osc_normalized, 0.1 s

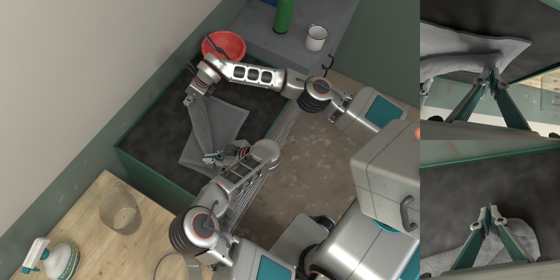R 811 -24 54, 38 10 -92, 25 -97 0, 4. L 586 105 50, 68 21 -71, -31 95 0, 3. Camera 241 485 1126, 32 -36 -88, -74 -67 0

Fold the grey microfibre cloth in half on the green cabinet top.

[0.004, 0.002, 0.011, 0.001, -0.007, -0.001, 1.00, 0.000, 0.000, 0.000, 0.000, 0.000, 0.000, 0.96]
